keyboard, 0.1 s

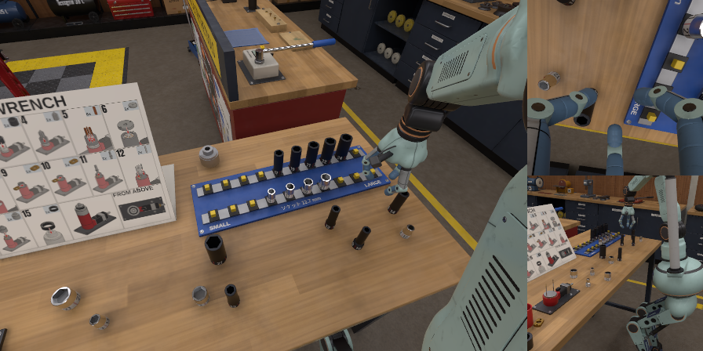R 296 472 395, 0 100 1, -4 -1 100, 47, tips 0 -31 147, 27 16 146, -27 15 146. Base. Camera 565, 0 75 66, 100 0 0

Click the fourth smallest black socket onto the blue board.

> d13 s5 q2 x1
